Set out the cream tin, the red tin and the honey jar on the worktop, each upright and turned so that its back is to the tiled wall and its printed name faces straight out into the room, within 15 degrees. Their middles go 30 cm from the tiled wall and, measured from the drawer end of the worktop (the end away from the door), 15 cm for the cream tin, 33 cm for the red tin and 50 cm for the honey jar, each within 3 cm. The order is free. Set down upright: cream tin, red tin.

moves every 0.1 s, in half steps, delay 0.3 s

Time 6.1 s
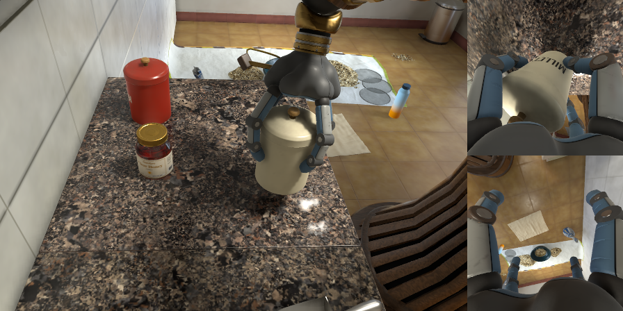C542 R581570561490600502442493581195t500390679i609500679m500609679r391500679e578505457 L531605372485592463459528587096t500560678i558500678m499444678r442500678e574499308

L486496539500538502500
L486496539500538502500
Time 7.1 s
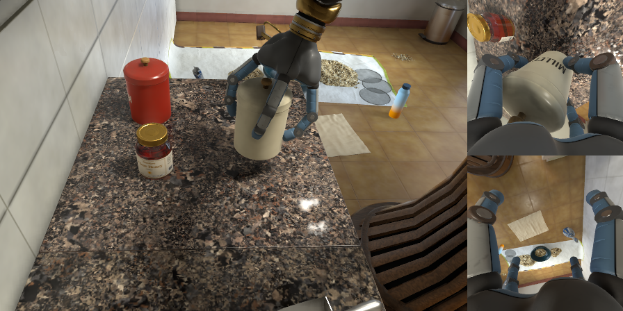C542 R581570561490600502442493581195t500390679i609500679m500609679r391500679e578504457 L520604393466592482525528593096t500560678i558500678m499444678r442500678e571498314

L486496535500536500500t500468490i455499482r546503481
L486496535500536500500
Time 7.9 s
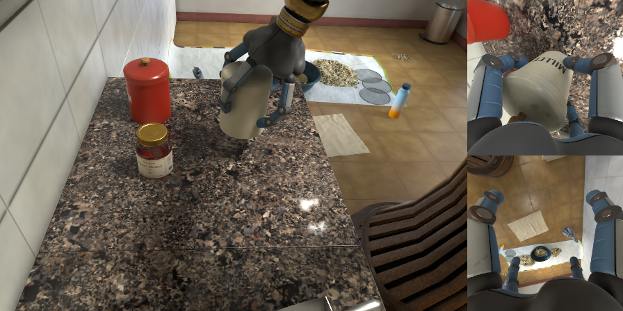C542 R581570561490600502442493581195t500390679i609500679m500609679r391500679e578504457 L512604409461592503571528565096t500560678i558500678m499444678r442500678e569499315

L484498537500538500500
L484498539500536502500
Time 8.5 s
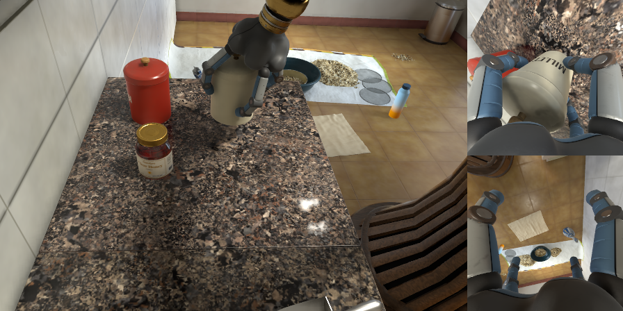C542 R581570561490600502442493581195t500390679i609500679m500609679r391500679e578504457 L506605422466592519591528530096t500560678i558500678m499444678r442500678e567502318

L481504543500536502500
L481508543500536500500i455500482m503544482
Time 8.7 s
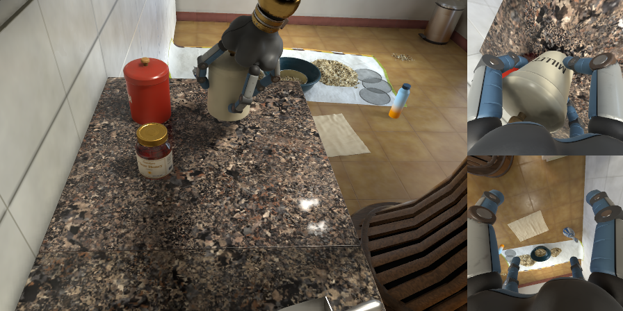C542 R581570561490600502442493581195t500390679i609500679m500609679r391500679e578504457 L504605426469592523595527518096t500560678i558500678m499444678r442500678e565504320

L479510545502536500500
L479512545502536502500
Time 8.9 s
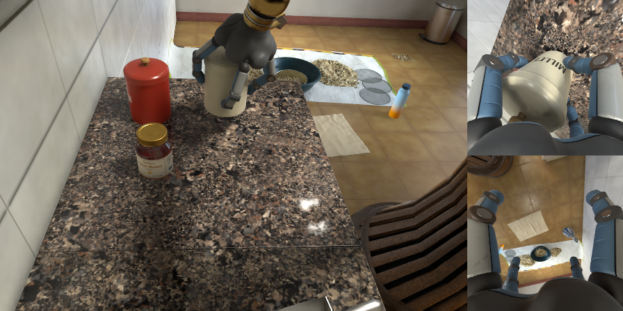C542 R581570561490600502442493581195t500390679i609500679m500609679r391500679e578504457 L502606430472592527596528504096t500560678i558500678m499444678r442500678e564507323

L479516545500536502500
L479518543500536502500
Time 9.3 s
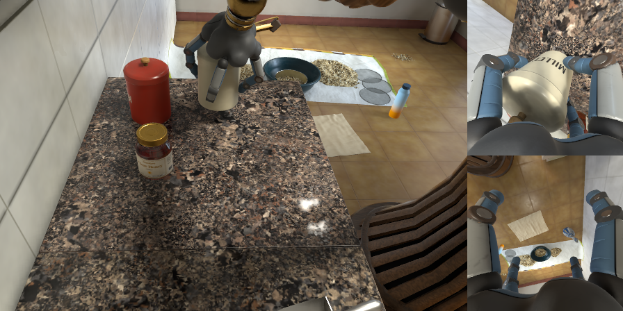C542 R581570561490600502442493581195t500390679i609500679m500609679r391500679e578504457 L497609440481592534594528478096t500560678i558500678m499444678r442500678e559516330

R504498500 L497506514500510502500
hold
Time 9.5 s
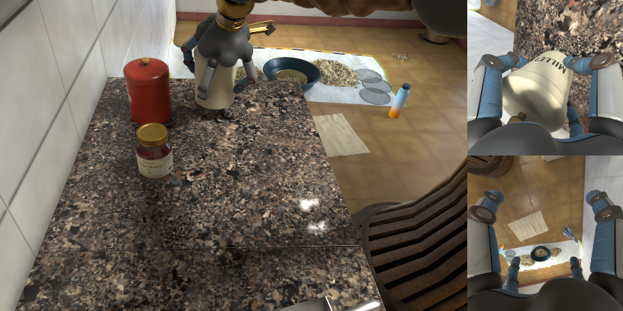C542 R581570561490600502442493581195t500390679i609500679m500609679r391500679e578504457 L494611445486592536590527466096t500560678i558500678m499444678r442500678e557520334

hold
hold
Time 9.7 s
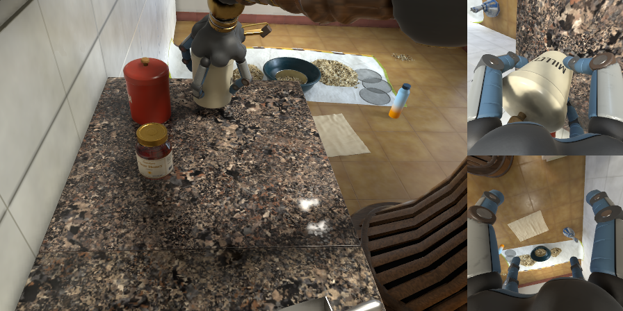C542 R581571562490600502442493581195t500390679i609500679m500609679r391500679e578504457 L493613447489592537588527460096t500560678i558500678m499444678r442500678e557522336

Lr546504480
hold
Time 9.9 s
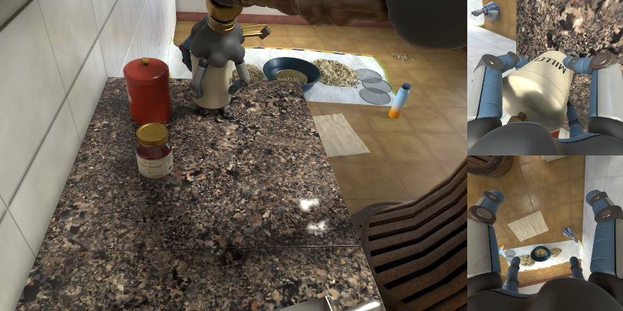C542 R581570561490600502442493581195t500390679i609500679m500609679r391500679e578504457 L493613448488592537587528460096t500560678i558500678m499444678r442500678e557522335

L502496500
L502496498
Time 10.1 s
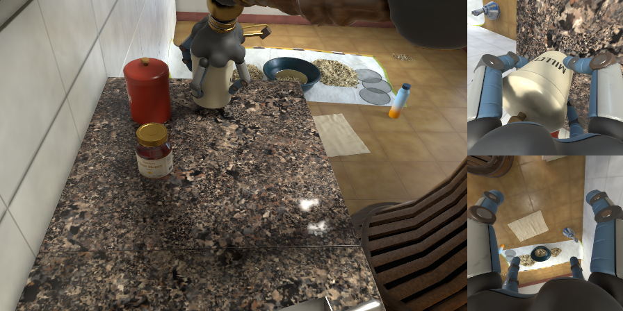C542 R581570561490600502442493581195t500390679i609500679m500609679r391500679e578504457 L493613447488592537587528460096t500560678i558500678m499444678r442500678e557522335

hold
hold
hold
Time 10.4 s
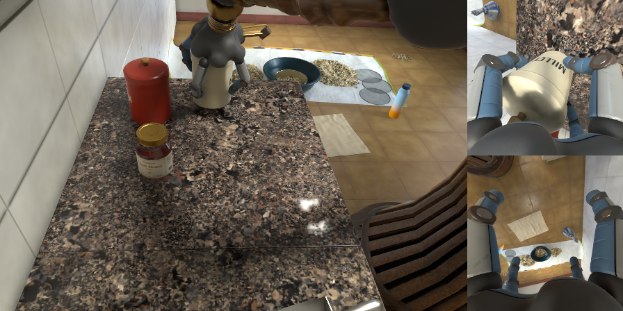C542 R581570561490600502442493581195t500390679i609500679m500609679r391500679e578504457 L493613447488592537587528460096t500560678i558500678m499444678r442500678e557522335

L500506500
L498516500498500500500
L498520500496500500500
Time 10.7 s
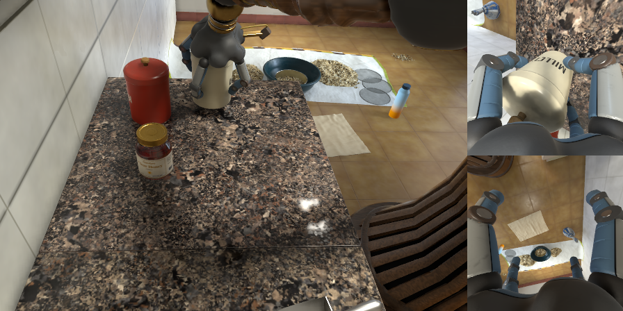C542 R581570561490600502442493581195t500390679i609500679m500609679r391500679e578504457 L493613447488592537587528460096t500560678i558500678m499444678r442500678e557522335

L498520500496500502500
L500516502
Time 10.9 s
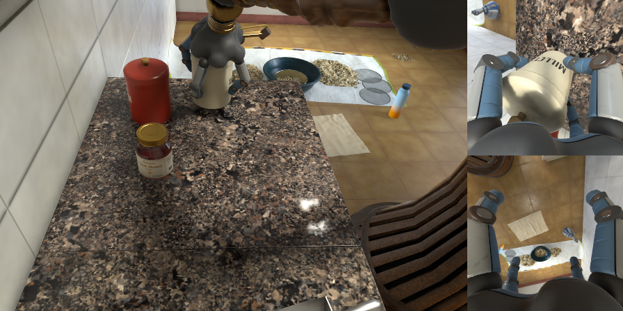C542 R581570561490600502442493581195t500390679i609500679m500609679r391500679e578504457 L493614447488592537588528460096t500560678i558500678m499444678r442500678e556523336

L502512502
hold
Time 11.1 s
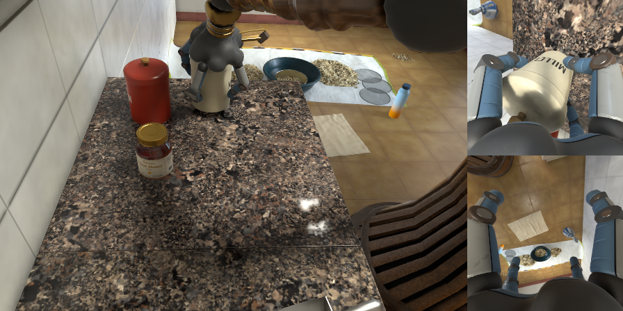C542 R581570561490600502442493581195t500390679i609500679m500609679r391500679e578504457 L492617447488593536588527460096t500560678i558500678m499444678r442500678e556524337

hold
hold
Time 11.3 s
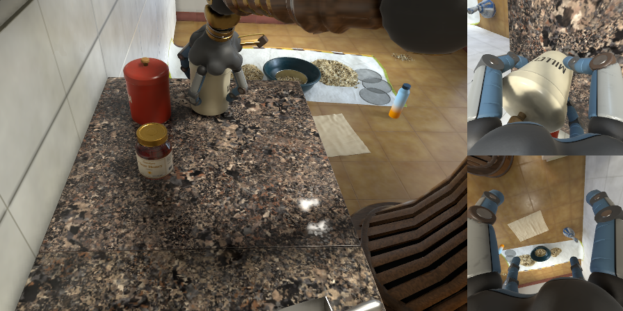C542 R581570561490600502442493581195t500390679i609500679m500609679r391500679e578504457 L492619447487593535587527460096t500560678i558500678m499444678r442500678e556525338

hold
Lt500475493i465500488m502534488r536503487
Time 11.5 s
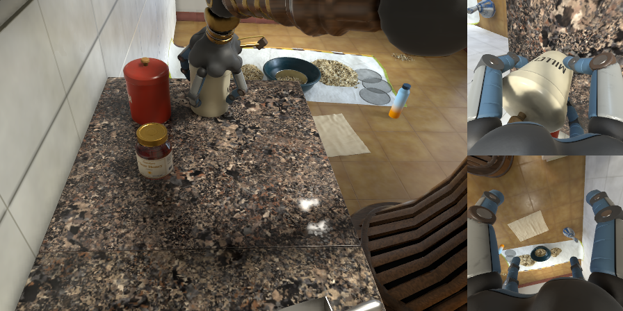C542 R581570561490600502442493581195t500390679i609500679m500609679r391500679e578504457 L492620447487593535587527460096t500560678i558500678m499444678r442500678e556525338

Lt500492499i487500498m501512498r513501498
Lt500501500i500500501m500500501r499500500
Lt500501500i501500500m500499500r499500500
Lt500501500i501500500m500498500r499500500
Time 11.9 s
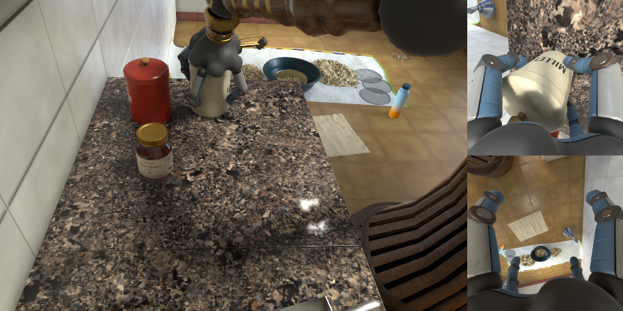C542 R581570561490600502442493581195t500390679i609500679m500609679r391500679e578504457 L492620447487593535587527460097t500561678i559501678m499444678r441500678e556525338

Lt500501499i502500499m500498499r499500499
Lt500505500i506499500m501493500r494500500
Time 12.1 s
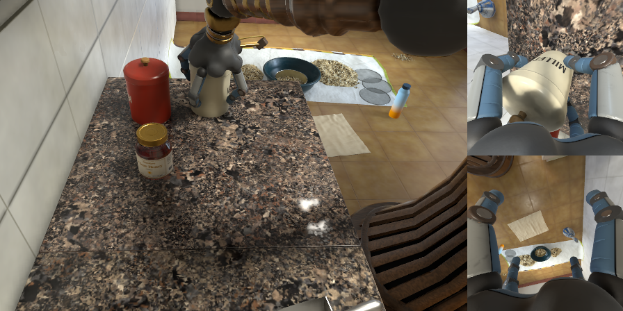C542 R581570561490600502442493581195t500390679i609500679m500609679r391500679e578504457 L492620447487593535587527460101t500563679i560501679m499442679r439500679e556525338

Lt500511500i513499500m501485500r487500500
Lt500512500i514499500m501484500r486500500
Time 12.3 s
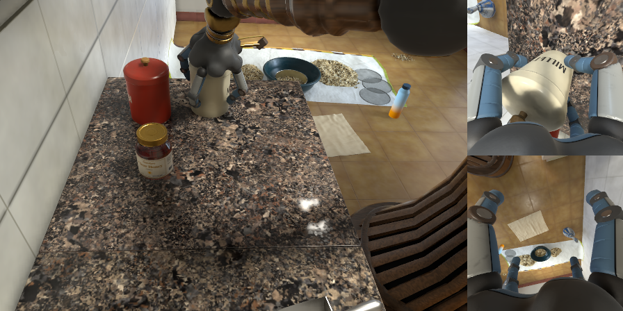C542 R581570561490600502442493581195t500390679i609500679m500609679r391500679e578504457 L492620447487593535587527460103t500564678i561501679m499441679r439500679e556525338

Lt500508500i510500500m500489500r490500500
Lm500495500
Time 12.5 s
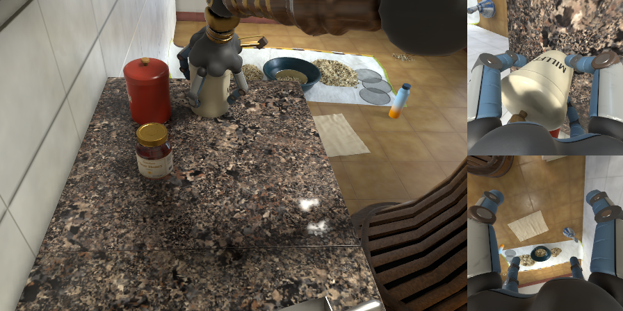C542 R581570561490600502442493581195t500390679i609500679m500609679r391500679e578504457 L492619447487593535587527460113t500568678i566500679m500435679r434500679e556525337

L502492500t500502500i503500500m500497500r497500500
L502476500t500503500i504500500m500496500r496500500
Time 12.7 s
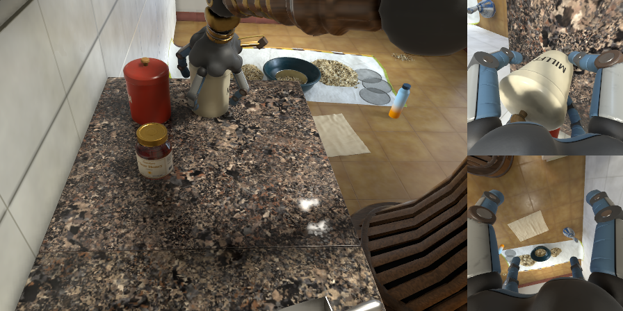C542 R581570561490600502442493581195t500390679i609500679m500609679r391500679e578504457 L492619447487593535587527460130t500575678i574500679m500426679r426500679e556525337

L502454496
L501428488
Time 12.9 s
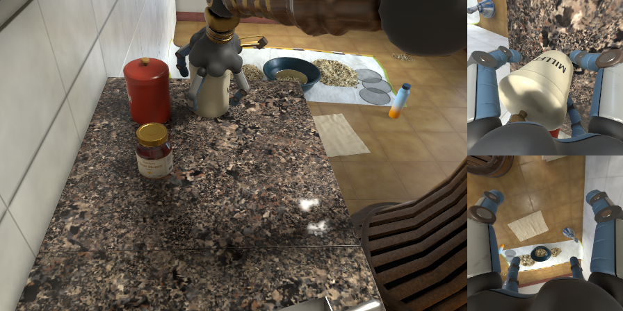C542 R581570561490600502442493581195t500390679i609500679m500609679r391500679e578504457 L492619447487593535587527460132t500576678i576500679m500424679r424500679e556525337

L498414474t500495500i495500500m500505500r505500500
L493418451502494500500t500489500i489500500m500511500r511500500
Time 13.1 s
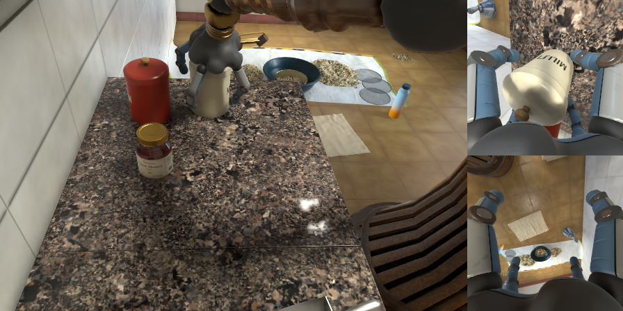C542 R581570561490600502442493581195t500390679i609500679m500609679r391500679e578504457 L492615447487593535587527460136t500578678i578500679m500422679r422500679e556522337

L486430431506490502500t500487500i488500500m500512500r512500500
L481450411508486502500t500489500i488500500m500512500r512500500
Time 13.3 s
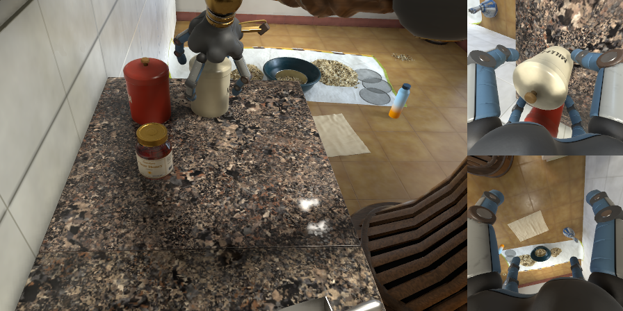C542 R581570562490600502442493581195t500390679i609500679m500609679r391500679e578504457 L492606444487593535587527460136t500578678i578500679m500422679r422500679e558517334

L480470403508484502500t500495500i491500500m500509500r509500500
L478488399510484505500t500500501i499500500m500501500r501500500
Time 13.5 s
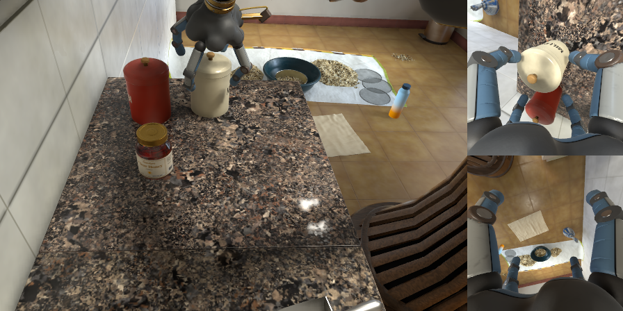C542 R581570562490600502442493581195t500390679i609500679m500609679r391500679e578504457 L490598437485592536589529464119t500569678i570500679m500430679r430500679e561513327

L478498399510482505500t500499500i498500500m500502500r502500500
L478506399510482505500t500487498i482500497m500518497r518500497
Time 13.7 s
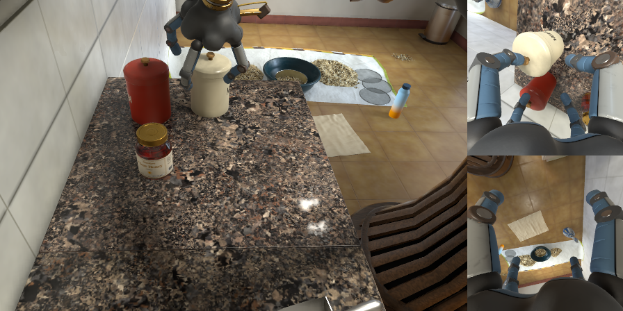C542 R581570561490600502442493581195t500390679i609500679m500609679r391500679e578504457 L488594426482591538590531470108t500564678i564500679m500436679r436500679e565512318

L480510401510482505500t500498500i498500500m500501500r502500500
L478514401508482504500t500501500
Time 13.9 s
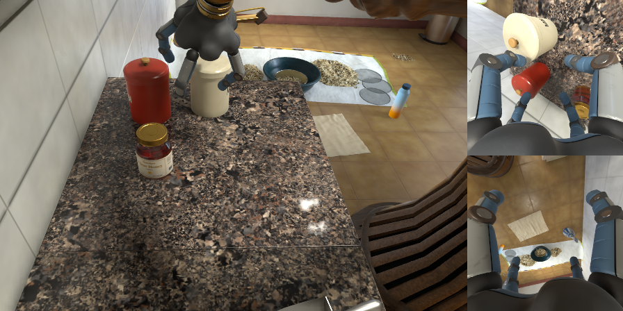C542 R581570561490600502442493581195t500390679i609500679m500609679r391500679e578504457 L485594415477589540591534477108t500565679i564500679m500436679r436500679e570514310

L478516403508482504500
L478520403508484504500
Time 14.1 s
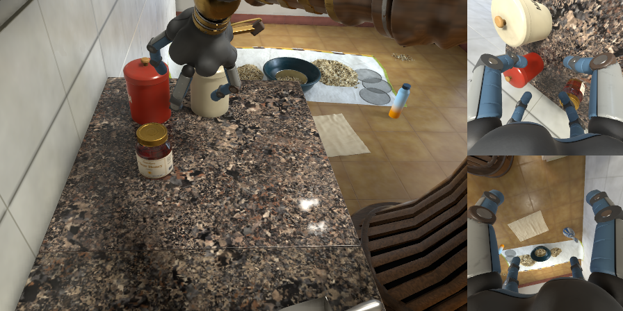C542 R581570561490600502442493581195t500390679i609500679m500609679r391500679e578504457 L482595404473587542592536485091t500557678i554500678m500446677r446500678e575516302

L481520409506488504500e530528466
L486516429504490502500
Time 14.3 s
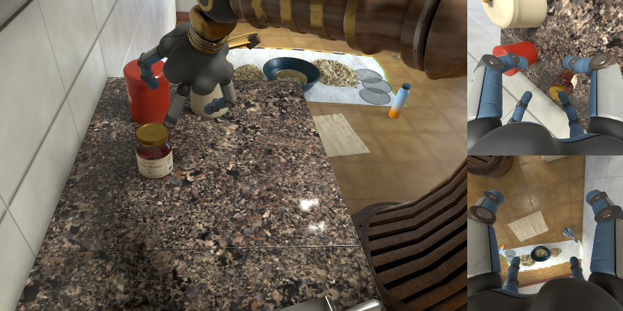C542 R581570561490600502442493581195t500390679i609500679m500609679r391500679e578504457 L479597393469585543592538492103t500562678i561500679m500439679r440500679e580519296

L491510455502494502500
L497506482
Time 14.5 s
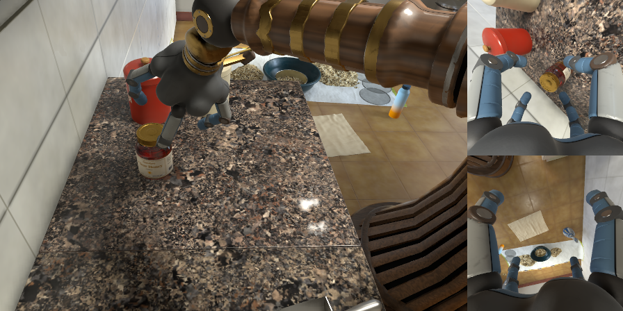C542 R581570561490600502442493581195t500390679i609500679m500609679r391500679e578504457 L477600382466583543592539498104t500562678i561500679m500438679r439500679e585522291

hold
L502496502
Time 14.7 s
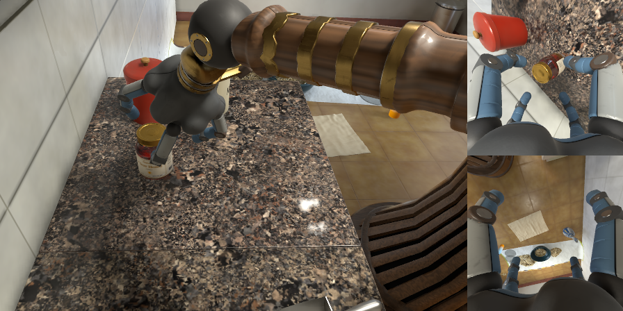C542 R581570561490600502442493581195t500390679i609500679m500609679r391500679e578504458 L475601377464583543592539501104t500562678i562500679m500438679r438500679e587524289

hold
hold
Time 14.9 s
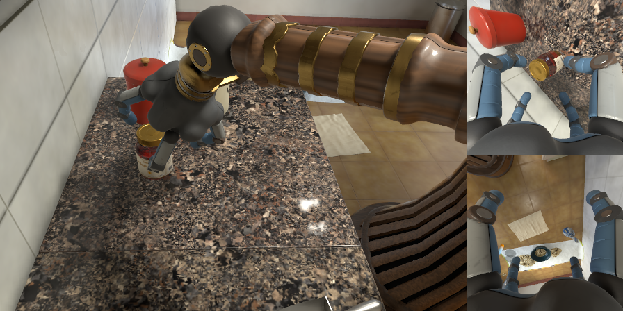C542 R581570561490600502442493581195t500390679i609500679m500609679r391500679e578504458 L475602376464583543592540501104t500562678i562500679m500438679r438500679e587524289

hold
L504496502
hold
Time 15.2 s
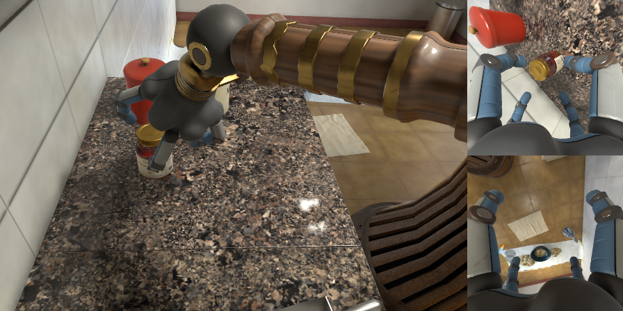C542 R581570561490600502442493581195t500390679i609500679m500609679r391500679e578504457 L475601376464583543592540501104t500562678i562500679m500438679r438500679e587524289

hold
hold
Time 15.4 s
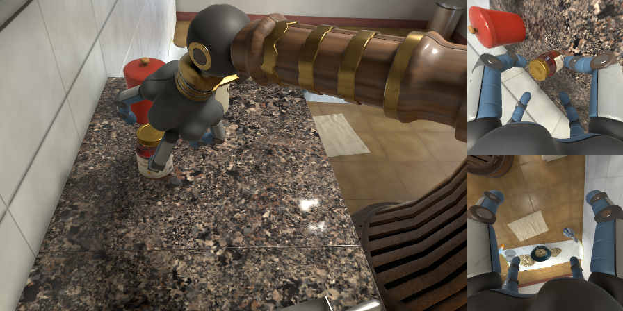C542 R581570561490600502442493581195t500390679i609500679m500609679r391500679e578504457 L475601376464583543592540501104t500562678i562500679m500438679r438500679e587524289

L495516512
L485536521
L478560531
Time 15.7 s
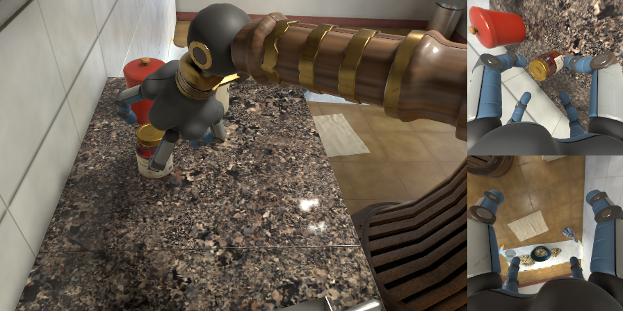C542 R581570561490600502442493581195t500390679i609500679m500609679r391500679e578504457 L475601376464583543592540501104t500562678i562500679m500438679r438500679e587524289

L474574535t500498500i497500500m500502500r503500500
L480570529t500492500i492500500m500508500r508500500
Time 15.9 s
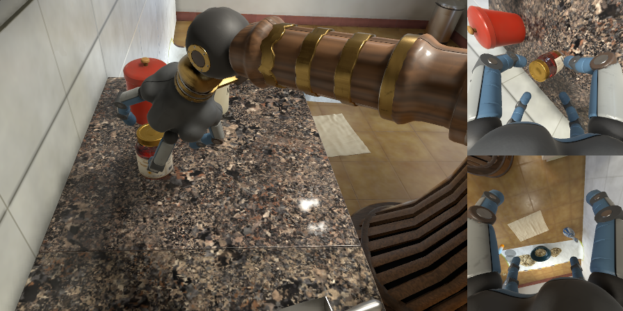C542 R582570561490600502442493581195t500390679i609500679m500609679r391500679e578504457 L473605378464583543592540500104t500562678i562500679m500438679r438500679e585526291

L489554519t500500501i499500500m500501500r501500500
L495538510t500492499i487500498m500513498r513500498
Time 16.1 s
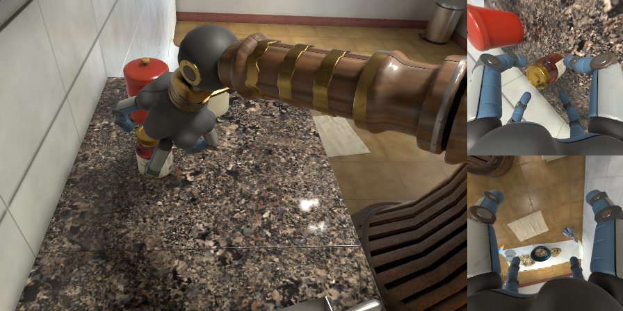C542 R581570561490600502442493581195t500390679i609500679m500609679r391500679e578504457 L470613382465583543592539500104t500562678i561500679m500438679r439500679e581532295

L500528508t500498500i498500500m500502500r502500500
L500514506t500495500i496500500m500504500r504500500
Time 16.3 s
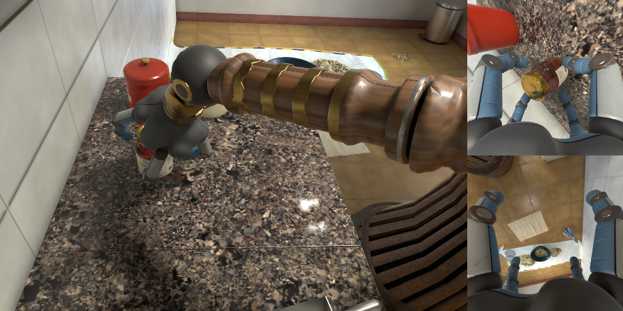C542 R581570561490600502442493581195t500390679i609500679m500609679r391500679e578504457 L468620384464583543592539500095t500557679i557500679m500442679r443500679e579535298

hold
Lt500487497i481500495m500519495r519500495
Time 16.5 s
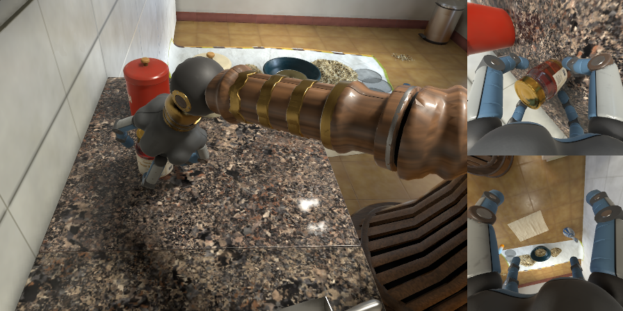C542 R581570561490600502442493581195t500390679i609500679m500609679r391500679e578504457 L468623384464583543592539500088t500555678i552500678m500447678r448500678e578538299

Lt500498500i499500500m500501500r501500500
Lt500497501i502500501m500498501r498500501
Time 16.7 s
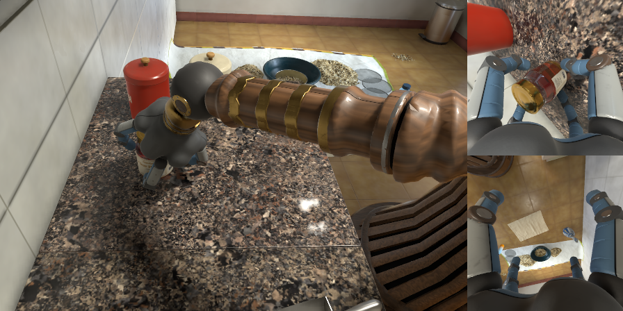C542 R581570561490600502442493581195t500390679i609500679m500609679r391500679e578504457 L468624385464583543592540500087t500554679i553500678m500446678r447500678e578538299

Lt500498500i494499499m500506499r506499499
Lt500483495i474499492m500525492r525499492
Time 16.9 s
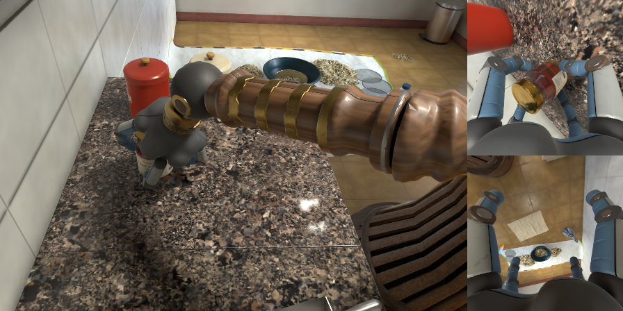C542 R581570561490600502442493581195t500390679i609500679m500609679r391500679e578504457 L468624385464583543592540500076t500547677i548501678m500451678r451501678e578538299

Lt500472488i459500481m500541482r541500481
Lt500471487i456499478m500544479r544500478
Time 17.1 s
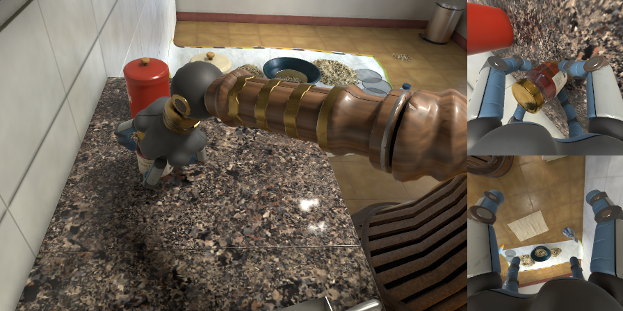C542 R581570561490600502442493581195t500390679i609500679m500609679r391500679e578504457 L468624385464583543592540500079t500548679i550500678m500449678r450500678e578538299

hold
Lt500473487
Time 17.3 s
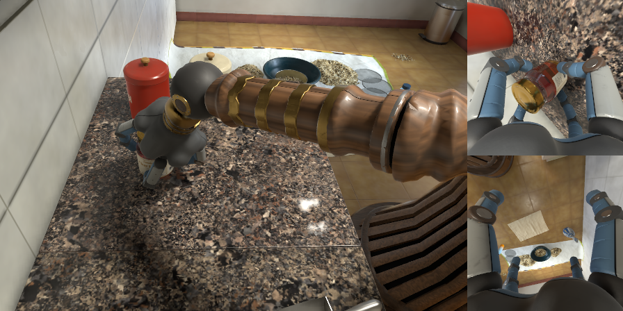C542 R581570561490600502442493581195t500390679i609500679m500609679r391500679e578504457 L468624385464583543592540500072t500545678i547501678m500453678r453500678e578538299

hold
Lm501542479
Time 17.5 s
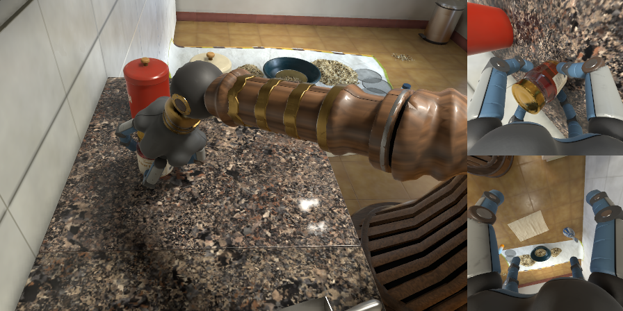C542 R581570561490600502442493581195t500390679i609500679m500609679r391500679e578504457 L468624385464583543592540500071t500544677i546501677m500453677r454500678e578538299

hold
L504496500
L504484500500498500500
L506470500500494500500
L508460500502486502500i458497479
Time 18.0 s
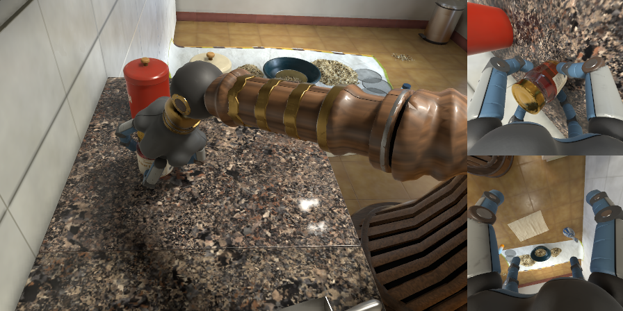C542 R581570561490600502442493581195t500390679i609500679m500609679r391500679e578504457 L468624385464583543592539500071t500544677i546501677m500453677r454500678e578538299

L512458499502478502500
L516462495500472500500
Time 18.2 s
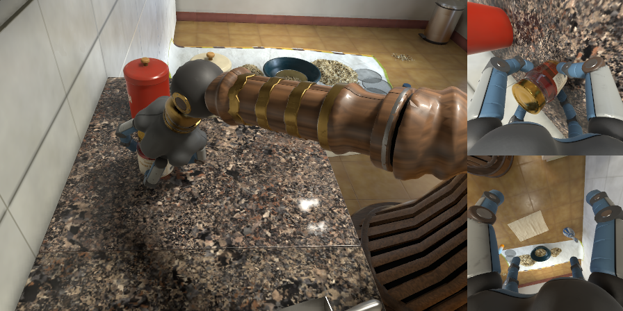C542 R581570561490600502442493581195t500390679i609500679m500609679r391500679e578504457 L468622384464583542592539502071t500544677i546502677m499453677r453501678e578536298

L516464493500468500500
L521472491500466500500
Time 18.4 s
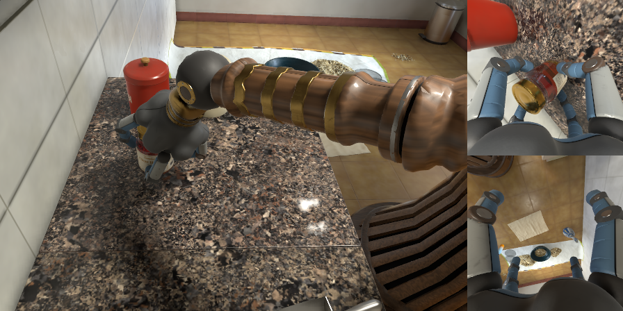C542 R581570561490600502442493581195t500390679i609500679m500609679r391500679e578504457 L469619384460583539591540510071t500544677i546501677m499453677r453501678e579531297

L525476489500466500500
L527482488500466500500
